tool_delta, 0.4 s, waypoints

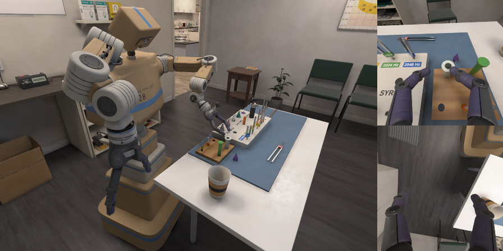R -139 383 362, 0 100 0, 41 0 91, 126, tips 0 -74 146, 0 74 147. L 201 522 881, 65 58 -48, -59 0 -81, 39, tips 0 28 146, 0 -27 147. Base. Camera 634, 1 49 87, 100 -2 0

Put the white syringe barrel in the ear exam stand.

R500500500 L495521506499500501501t500500500i500500500 B500500500
